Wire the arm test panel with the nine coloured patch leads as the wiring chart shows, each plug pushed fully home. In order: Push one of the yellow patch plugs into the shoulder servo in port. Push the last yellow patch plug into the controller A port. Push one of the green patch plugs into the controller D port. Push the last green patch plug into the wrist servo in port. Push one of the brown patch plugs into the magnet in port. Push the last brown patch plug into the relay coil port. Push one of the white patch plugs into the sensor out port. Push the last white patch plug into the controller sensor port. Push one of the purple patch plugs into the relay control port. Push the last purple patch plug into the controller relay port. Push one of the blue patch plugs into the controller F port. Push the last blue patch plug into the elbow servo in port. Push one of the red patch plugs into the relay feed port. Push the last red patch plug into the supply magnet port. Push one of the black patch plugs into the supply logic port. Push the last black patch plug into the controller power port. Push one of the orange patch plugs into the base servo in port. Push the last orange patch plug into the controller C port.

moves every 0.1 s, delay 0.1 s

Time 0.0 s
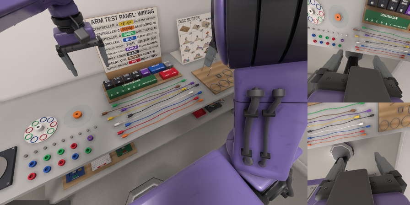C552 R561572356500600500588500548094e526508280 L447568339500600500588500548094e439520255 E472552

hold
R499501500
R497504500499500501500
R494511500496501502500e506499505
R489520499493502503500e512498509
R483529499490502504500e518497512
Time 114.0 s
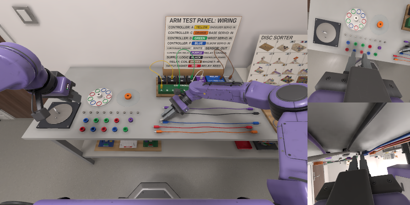C551 R513643337426555461547500412011e593567302 L428590324500593538600500500021e370554245 E500552

hold
hold
hold
hold
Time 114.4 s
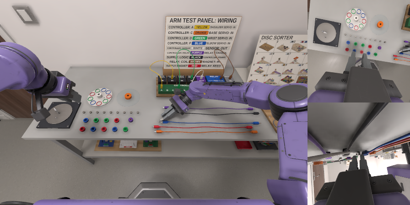C551 R513643337426555461547501412011e593567302 L428590324500593538600500500021e370554245 E500552

hold
hold
hold
R499505499
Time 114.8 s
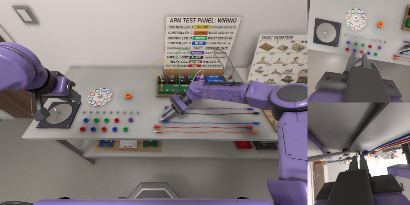C551 R513643337426555461547501412011e594567302 L428589324500593538600500500021e370554245 E500552

R500500500
R498499502
R496499504
R493499506
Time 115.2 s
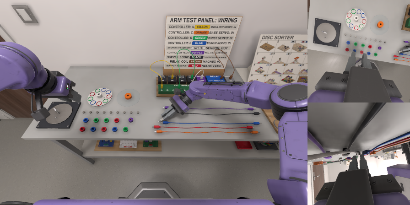C552 R513643337426555461547500412011e594566301 L428590324500593538600500500021e370553244 E500552

R491499507e493505504
R492500506
R493501505
hold
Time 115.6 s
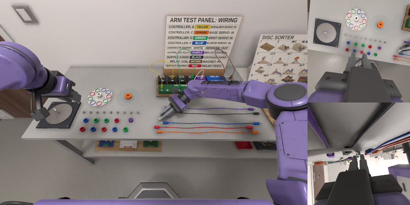C552 R511643338427556461547500412011e592567302 L428589324500593538600500500021e370553244 E500552

hold
hold
hold
hold
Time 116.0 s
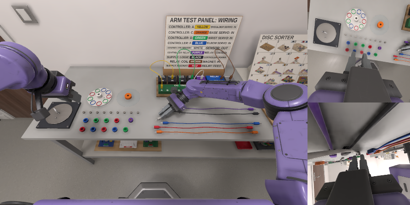C552 R509643339427556461547500412011e591567302 L428590324500593538600500500021e370553244 E500552

R500500500500500500510
R500500500500500500508
hold
hold
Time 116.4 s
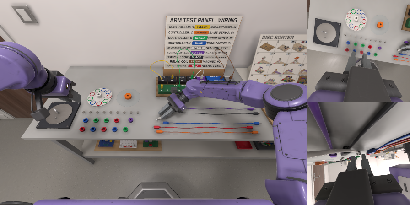C552 R509643339426556461547500412019e591568302 L428590324500593538600500500021e370553244 E500552

R501499500
R502493501
R505487502
R509483504
R512483506
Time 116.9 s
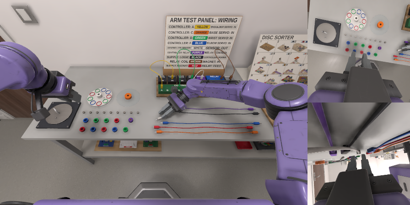C552 R510641339427556461547500412019e591567302 L428590324500593538600500500021e370553244 E500552

R514486507
R513490506
R509494505
R505497502500499500500
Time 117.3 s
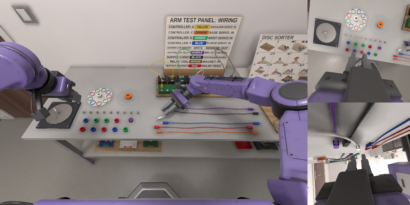C552 R514637341426556461547500411019e593564301 L428590324500593538600500500021e370553244 E500552

R502499501
hold
hold
hold
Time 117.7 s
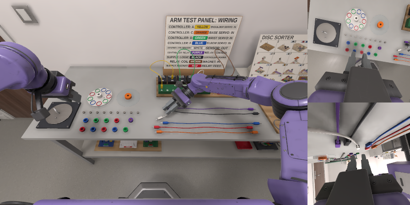C552 R515636342427556461547500412019e593564301 L428590324500593538600500500021e370553244 E500552

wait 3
R494504496500502500500
R488509493500503500500
R484515491500504500500
R484518491500504500500
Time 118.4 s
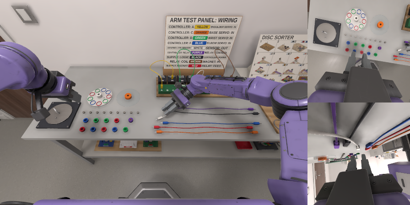C552 R513637341426556462546500411019e593564301 L428590324500593538600500500021e370553244 E500552

R488519493
R493518495
R497516497500501500500
R499513499
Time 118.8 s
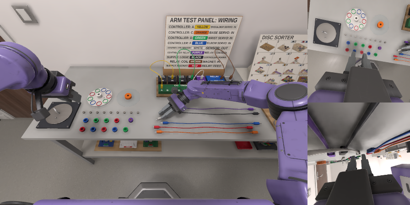C552 R509643339425556464543500410019e592566301 L428590324500593538600500500021e370553244 E500552

hold
hold
hold
R500501500500501499481
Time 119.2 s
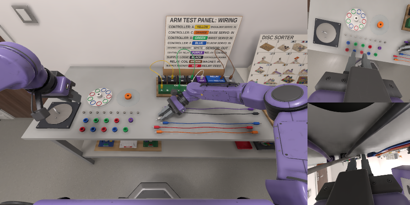C552 R509645339425556464543500410019e592568302 L428590324500593538600500500021e370553244 E500552

hold
hold
R500501500500500500500
hold
hold
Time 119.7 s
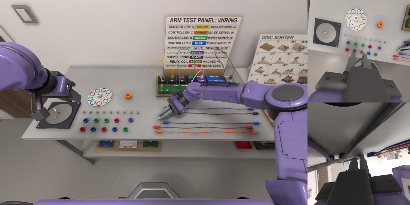C552 R509645339425556465542500409011e592568302 L428590324500593538600500500021e370553244 E500552

hold
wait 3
R501487501501500499500
R503472502503499498500
R507453504506497496500e509467491
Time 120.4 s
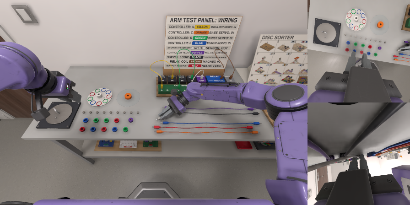C552 R509644338425556465542500409011e592568302 L428590324500593537600500500021e370553244 E500552

R512440506509494494500e510459487
R517433508512491492500
R521430510515489490500
R525431512517488488500
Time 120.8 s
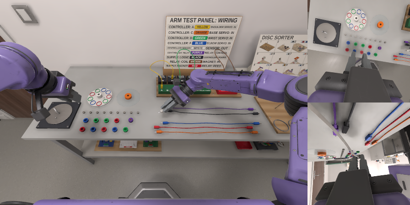C552 R513627341430564467547506412011e595557299 L428590324500593538600500500021e370553244 E500552

R527434513519488487500
R529437514520487487500
R529441514520487487500e499465480
R530446514520487487500e499469481
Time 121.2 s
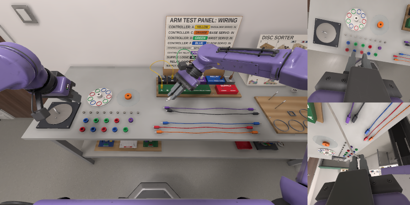C552 R521608344443577473559516421011e595542293 L428590324500593538600500500021e370553244 E500552

R530450514520487487500e499473482
R531454514520487486500e499475482
R532458514520487486500
R532462515520487486500
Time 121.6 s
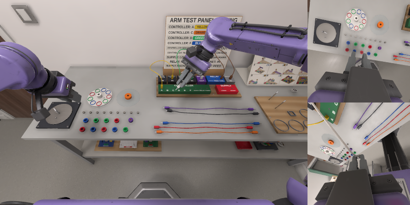C552 R530593348457589483572522434011e595533287 L428590324500593538600500500021e370553244 E500552

R533466515520487486500
R534471516520487487500
R535475515520487487500
R535481515520487487500
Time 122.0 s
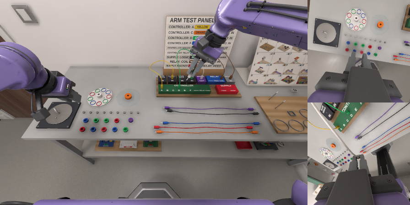C552 R539583353471596498583524449011e596528282 L428590324500593538600500500021e370553244 E500552

R535486515520487486500e514496484
R535493515520487486500
R535499515520487486500
R534507515520487487500
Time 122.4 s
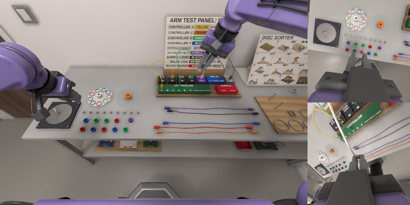C552 R550579358483597515592521466011e599526277 L428590324500593538600500500021e370554244 E500552

R533516514521487487500
R531529513521487487500
R527542512520487487500e527519489
R521556511519488488500e524522495
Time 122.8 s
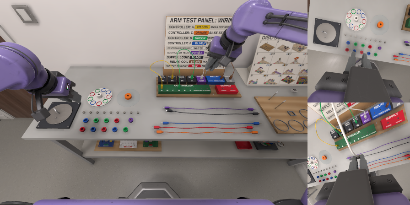C552 R560584362493594534597513482011e606528272 L428590324500593538600500500021e370554244 E500552

R514566511517489489500e519524501
R508572514514491491500e510522510
R503573518512492493500e501521519
R501570527509494495500e492521529
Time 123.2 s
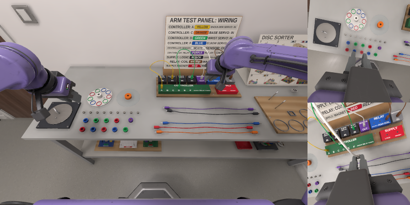C552 R565603366499587549600504494011e612535272 L428590324500593538600500500021e370554244 E500552

R500565535507496496500e485522536
R500555541
R500545542
R500534538502499500500
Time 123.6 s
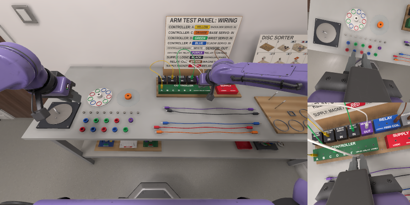C552 R565622376501584555600500499011e609541281 L428590324500593538600500500021e370554244 E500552

R499525532
R500516521
hold
R500504505
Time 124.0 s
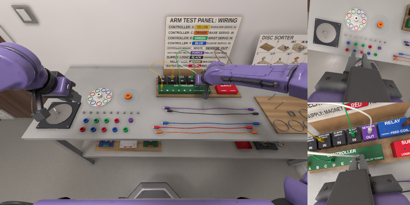C552 R565630385500583556600500500011e603546289 L428590324500593538600500500021e370554244 E500552

hold
hold
hold
hold
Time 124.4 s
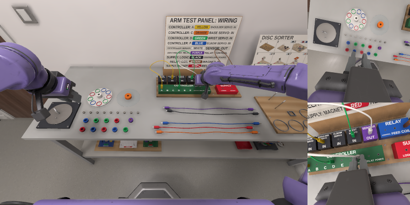C552 R565630386500583556600500500011e602547290 L428590324500593538600500500021e370554244 E500552

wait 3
R500502500
R500504500
R500506500
R500507500
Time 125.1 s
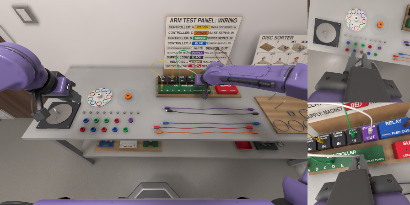C552 R565631386500583556600500500011e602547291 L428590324500593538600500500021e370554244 E500552

R500508500
R500508500
R500508500
R500510500
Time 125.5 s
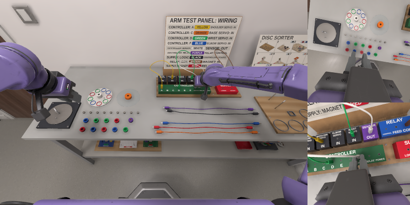C551 R565632386500583556600500500011e602548291 L428590324500593538600500500021e370554244 E500552

R500512500
R500511501499500500500
R500510501
R500512501
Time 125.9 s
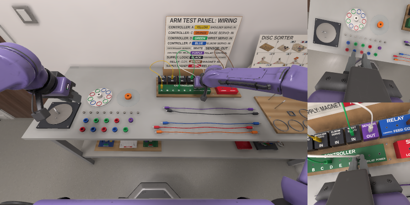C551 R565634386500583557600500500011e602548292 L428590324500593538600500500021e370554245 E500552

R500514501e500508503
R500515501
R500516501
R501502502500500500500
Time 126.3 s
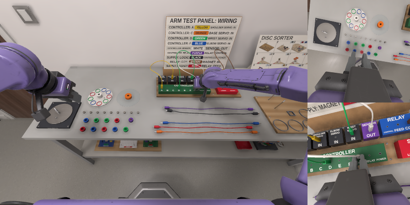C551 R565635387501582557600500500011e602549293 L428590324500593538600500500021e370554245 E500552

R501502501499500500500
hold
hold
R500502501
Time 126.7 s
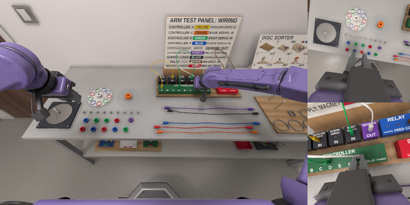C552 R565635386501582557600500500011e602549292 L428590324500593538600500500021e370554244 E500552

hold
R500502501499500500510
R500501501
R500500501
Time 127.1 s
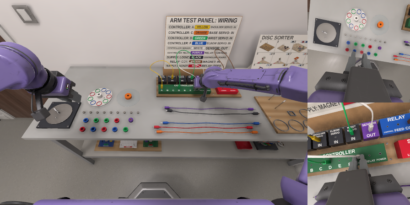C551 R565635386501583556600500500016e602549292 L428590324500593538600500500021e370554244 E500552

R500498500
hold
hold
R500498498
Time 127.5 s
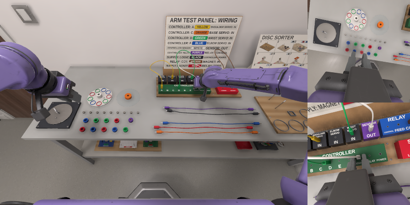C552 R565635386500583556600500500021e601549292 L428590324500593538600500500021e370553244 E500552

R500489492
R501477483
R503462472497497498500
R507453464494495495500 L500500499
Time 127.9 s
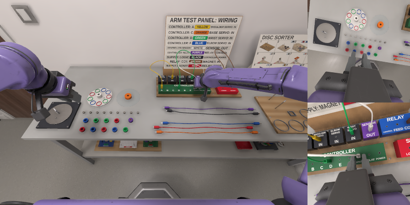C552 R565633384501583556600500500021e602547290 L428590324500593537600500500021e370553244 E500552

R511457462490491491500
R515467464486488488500e515485476
R518480467484485485500
R519488471483484484500
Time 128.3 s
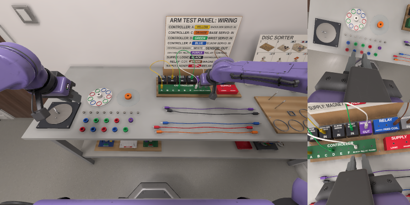C552 R567620374503586550600493507021e608540282 L428590324500593538600500500021e370554244 E500552

R520494473482484484500
R520496475482484484500
R520498476482484484500
R521500477482484484500
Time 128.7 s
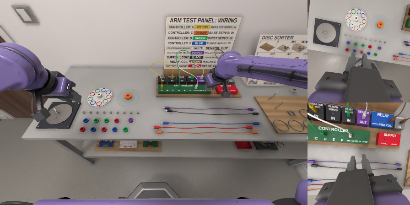C552 R573617366510593536595480525021e609538279 L428590324500593538600500500021e370554244 E500552

R522501478482484484500
R523501479482484484500
R523501479483484484500e495499504
R523501480483484484500e496499504
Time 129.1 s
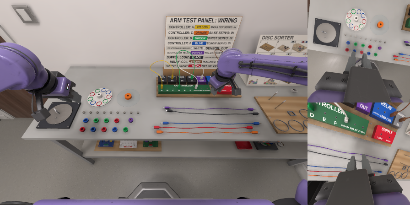C552 R580617359521595522585471545021e608537279 L428590324500593538600500500021e370554244 E500552

R525502480483485484500e496500504
R526503481483485484500
R528504482483485484500
R529504483483484484500
